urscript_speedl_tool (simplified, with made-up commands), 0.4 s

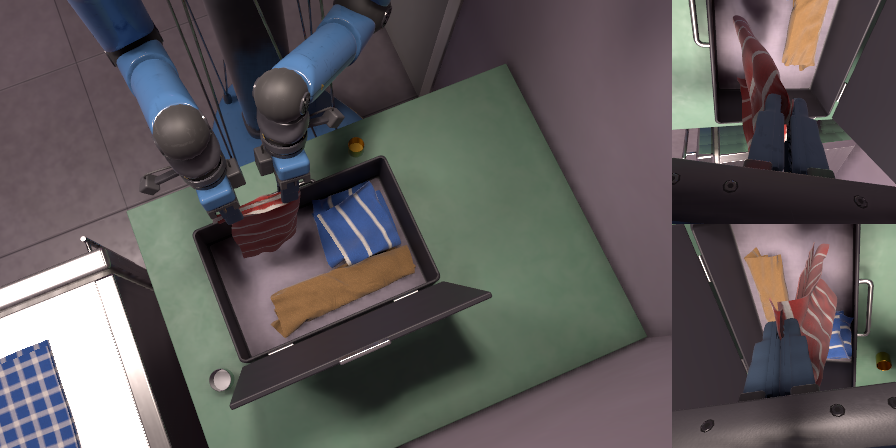R -171 1012 252, 17 95 -27, -37 31 88, 4. L -80 1013 291, -2 94 -34, 37 -31 -88, 9. Base. Camera 1339, 0 97 22, 100 0 0

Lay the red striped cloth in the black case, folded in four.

right: speedl(in_tool([0.002, 0.084, 0.025, -0.14, 0.00, 0.01]), a=5)
right: rq_move(238)
left: speedl(in_tool([0.004, -0.086, 0.026, 0.13, 0.00, -0.02]), a=5)
left: rq_move(242)
set_base([0.000, 0.000, 0.000])
